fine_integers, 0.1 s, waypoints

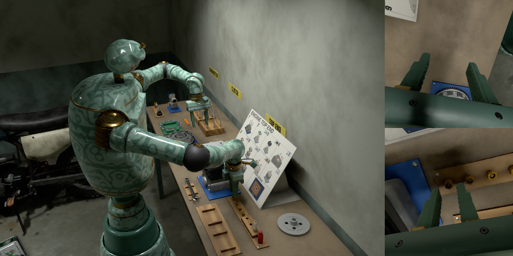R 498 -109 51, -1 0 -100, 27 -96 0, 24. L 371 251 207, 7 -20 -98, -97 -26 -1, 56. Base. Camera 380 -1330 976, -3 89 -45, 100 0 -6
49818,-10903,5101,31099,4230,-88,2445,37055,25070,20685,23908,-18347,2620,5568,0,0,0

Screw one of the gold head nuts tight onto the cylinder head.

49791,-10859,4102,31155,4227,14,2445,37027,25049,20697,23954,-18309,2587,5568,-9,6,0
